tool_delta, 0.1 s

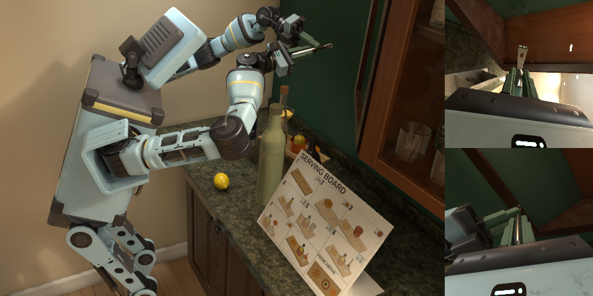R 286 473 1400, 94 -16 30, 34 40 -85, 13. L 314 463 1416, 68 29 -67, -5 -90 -44, 16. Base. Camera 1891, 1 52 86, 100 -2 0

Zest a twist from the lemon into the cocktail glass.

R500500499500500500487 L500500500500500500522 B500500500
